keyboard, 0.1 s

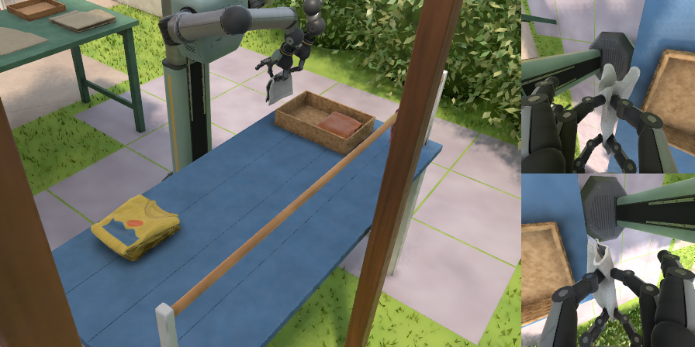R 87 943 1901, -27 91 33, -74 -42 54, 5, tips 0 -13 144, 23 78 145, 0 10 145, -23 87 141. L 152 943 1987, -40 90 18, 71 43 -55, 3, tips 0 11 144, 23 -78 145, 0 -10 146, -23 -78 145. Base. Camera 1908, 2 61 79, 100 -3 0

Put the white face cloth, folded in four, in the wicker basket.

R> f4 x5 L> d1 f5 s1 x3
